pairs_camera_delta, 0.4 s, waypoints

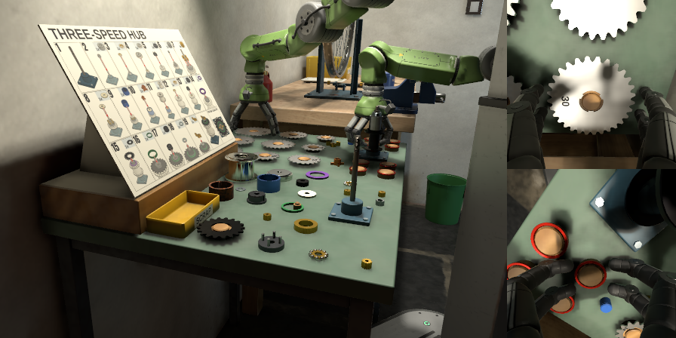R 339 -67 1250, -1 96 30, -91 12 -40, 42, tips 18 -29 131, 18 29 131, -18 29 131, -18 -29 131. L 1 -132 1399, -1 95 30, -94 -11 32, 126, tips 18 74 147, 18 -74 147, -18 -74 147, -18 74 147. Base. Camera 1111, 1 -95 -30

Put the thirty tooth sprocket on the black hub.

R: position x=+0 y=+1 z=+0 rotation rx=+0.0 ry=+0.0 rz=+0.1 grip=-10 thumb thumb_x=+0 thumb_y=+6 thumb_z=+0 index index_x=+0 index_y=-5 index_z=+0 middle middle_x=+0 middle_y=-5 middle_z=+0 ring ring_x=+0 ring_y=+5 ring_z=+0 | L: position x=+0 y=+0 z=+0 rotation rx=+0.1 ry=+0.0 rz=+0.0 grip=-3 thumb thumb_x=+0 thumb_y=-5 thumb_z=+0 index index_x=+0 index_y=+5 index_z=+0 middle middle_x=+0 middle_y=+5 middle_z=+0 ring ring_x=+0 ring_y=-5 ring_z=+0 | base forward=+0 left=+0 turn_left=+0.0
